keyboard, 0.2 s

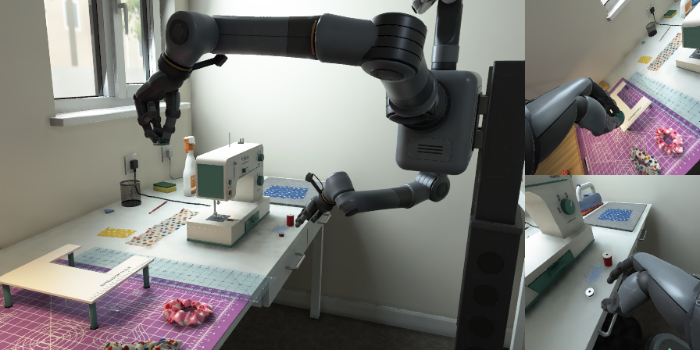R 132 490 1380, -60 80 3, 23 13 96, 18, tips 17 22 124, 26 70 125, 6 44 75, -13 40 67. L -206 126 881, 0 100 -2, 83 -2 -55, 5, tips 17 -36 123, 25 -58 125, 6 -56 125, -14 -42 56. Base. Camera 549, 0 23 97, 100 -1 0

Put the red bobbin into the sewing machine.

R> a9 f4 w3 L> x5
